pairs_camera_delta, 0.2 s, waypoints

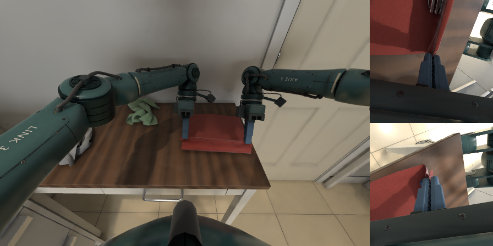R 215 58 500, -5 99 13, -8 13 -99, 2. L 2 43 515, -5 99 16, -6 15 -99, 2. Base. Head 0 42. Camera 1278, 0 -74 -67

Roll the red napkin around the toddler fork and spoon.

R: position x=+1 y=+0 z=+7 rotation rx=-4.0 ry=-0.3 rz=+0.4 grip=+1 | L: position x=+0 y=+0 z=+7 rotation rx=-4.0 ry=+0.0 rz=+0.7 grip=+1 | base forward=+0 left=+0 turn_left=+0.0
